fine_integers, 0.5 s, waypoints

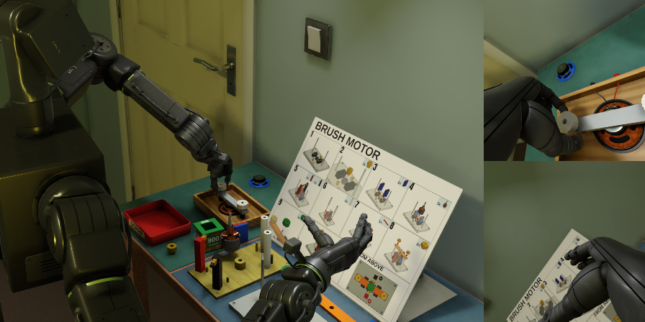R 505 -220 250, 42 89 16, 90 -43 1, 81, tips 13 -10 103, 18 89 104, 3 90 105, -11 90 102, -24 88 86. L 524 304 54, -2 -1 -100, -85 -53 2, 22, tips 13 -15 104, 13 -63 105, 6 -37 57, -8 -34 51, -18 -34 46. Base. Camera -99 -1059 884, 40 80 -45, 90 -45 0
50512,-22032,24976,-13771,-8776,-16325,8060,1253,-1035,10329,1775,8899,10427,330,8962,10528,-1055,8990,10218,-2364,8785,8575,52418,30438,5428,27321,-15166,-247,2189,1307,-1546,10432,1254,-6252,10538,570,-3738,5728,-850,-3374,5122,-1824,-3373,4622,0,0,0

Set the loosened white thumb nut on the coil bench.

50524,-22004,24974,-13790,-8779,-16321,8060,1252,-1034,10329,1776,8898,10428,330,8961,10529,-1056,8989,10218,-2364,8784,8576,52454,30803,5525,15780,-27154,-165,2234,1281,-1519,10432,1255,-6254,10534,470,-3638,6128,-851,-3368,5431,-1843,-3403,4815,-10,6,6
